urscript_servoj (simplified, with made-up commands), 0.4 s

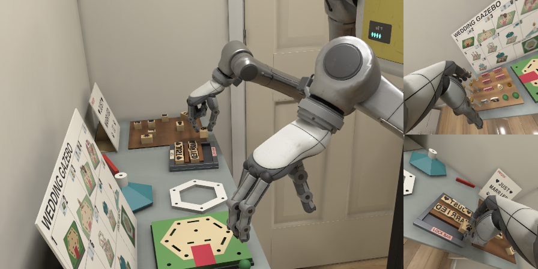R joints -19 15 13 134 8 -84 18, 364 -468 78, -3 -1 -100, 91 -42 -2, 9, tips 16 33 134, 17 68 135, 7 48 68, -11 47 60. L joints 30 44 -39 134 25 -99 62, 551 200 218, 0 0 -100, -100 0 0, 104, tips 9 10 133, 25 -112 135, 6 -113 135, -11 -113 131. Torso joints 812. Base. Camera 866 688 596, -36 -84 -39, -91 41 -5
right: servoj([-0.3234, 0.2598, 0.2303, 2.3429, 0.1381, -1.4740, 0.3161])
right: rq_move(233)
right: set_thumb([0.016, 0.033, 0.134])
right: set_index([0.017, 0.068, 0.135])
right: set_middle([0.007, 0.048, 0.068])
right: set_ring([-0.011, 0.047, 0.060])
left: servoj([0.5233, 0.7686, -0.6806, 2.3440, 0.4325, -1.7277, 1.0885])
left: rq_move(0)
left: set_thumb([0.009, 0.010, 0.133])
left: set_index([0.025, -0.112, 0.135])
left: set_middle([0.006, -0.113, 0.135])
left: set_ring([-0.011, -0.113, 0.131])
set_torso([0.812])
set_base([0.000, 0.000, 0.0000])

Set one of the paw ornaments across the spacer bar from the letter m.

right: servoj([-0.3565, 0.2515, 0.2220, 2.3318, 0.1618, -1.4050, 0.2798])
right: rq_move(255)
right: set_thumb([0.017, 0.044, 0.131])
right: set_index([0.018, 0.058, 0.132])
right: set_ring([-0.011, 0.046, 0.061])
set_base([0.000, 0.000, -0.0004])
